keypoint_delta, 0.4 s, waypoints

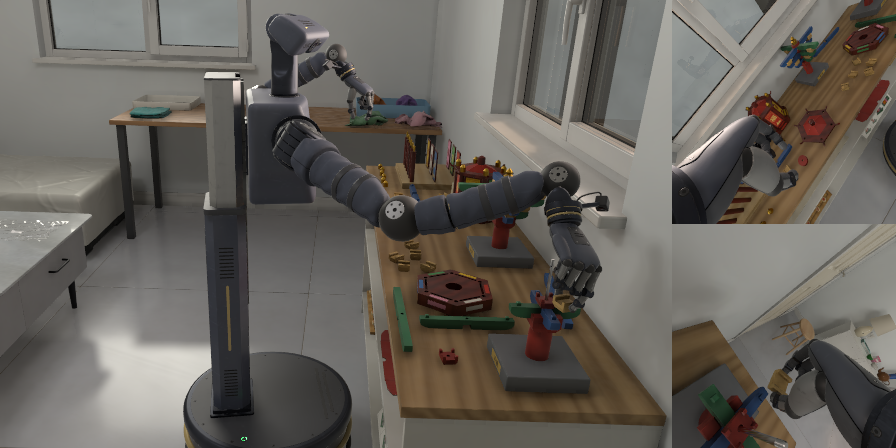R 436 496 967, -19 98 -5, 31 1 -95, 16, tips 15 25 124, 15 67 125, 7 45 62, -10 43 55, -22 42 50. L 93 362 2035, 0 100 0, -91 0 42, 21, tips 15 -22 124, 15 -72 125, 7 -44 74, -10 -40 66, -22 -39 59. Base. Camera 694, 1 35 94, 100 -3 0

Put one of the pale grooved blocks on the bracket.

R542496549508500498488499525t501511498i502490497m500500500r500500500l501499501 L500500501504500497496500501t500501500i500500500m500500500r500500500l500500500
